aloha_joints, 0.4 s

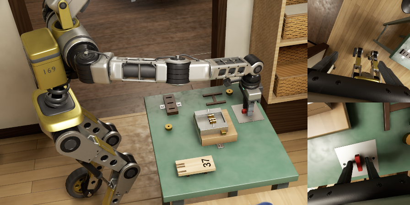R joints 91 39 -113 40 -71 76 15, 574 -420 838, 0 0 -100, 29 96 0, 34. L joints 144 43 -112 105 -50 98 -123, 360 183 1136, 0 0 -100, 0 -100 0, 110. Torso joints 358. Camera -181 -1343 1873, 29 71 -64, 90 -43 -7
[2.510, 0.754, -1.950, 1.829, -0.864, 1.705, -2.150, 1.00, 1.590, 0.678, -1.979, 0.694, -1.247, 1.334, 0.269, 0.31, 0.358]

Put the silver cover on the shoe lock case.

[2.510, 0.754, -1.950, 1.829, -0.864, 1.705, -2.150, 1.00, 1.590, 0.678, -1.979, 0.694, -1.248, 1.334, 0.269, 0.00, 0.358]
